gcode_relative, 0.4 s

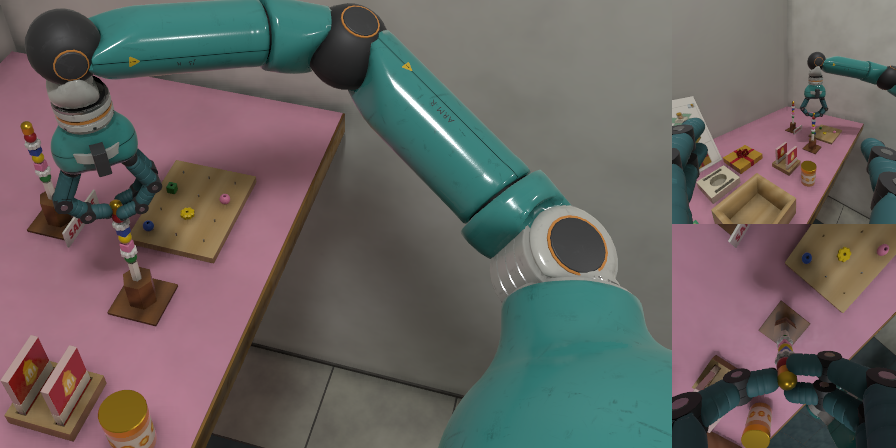R 601 -206 966, -1 0 -100, -76 -66 1, 3, tips 0 -11 129, 12 10 131, -12 7 130. L 399 274 1151, 61 -79 -7, -80 -60 -6, 126, tips 0 75 145, 12 -74 147, -12 -74 147. Base. Camera 162 346 1654, 20 -65 -73, -96 -29 0

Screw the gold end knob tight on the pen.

T1 G91 G1 X0.4 Y-0.8 Z0.1 A-0.5 B-0.2 C-44.7 S0.0
